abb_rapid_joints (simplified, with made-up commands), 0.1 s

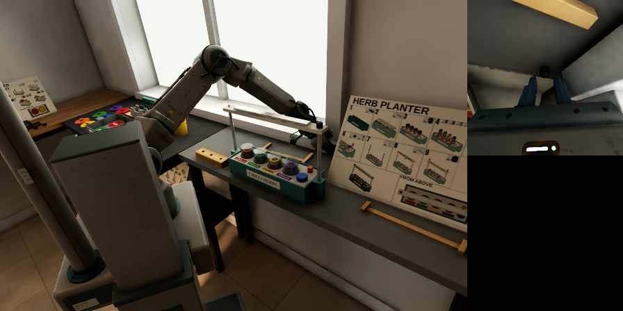R joints 49 62 -32 84 -15 17 -106, 197 -670 32, -31 -54 -78, 86 -51 0, 28. Torso joints 569. Base. Camera -617 -125 624, 85 -17 -50, -27 -95 -14
MoveAbsJ [49.2,61.7,-32.1,84.5,-15.1,17.3,-106.4], v10, fine, tool0;
g_MoveTo 28.0;
Set_torso [568.6];
Set_base [0.0,0.0,0.0];

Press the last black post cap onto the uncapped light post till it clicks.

MoveAbsJ [49.9,62.7,-31.4,83.6,-15.0,17.3,-106.5], v60, fine, tool0;
Set_base [0.0,-0.1,0.0];
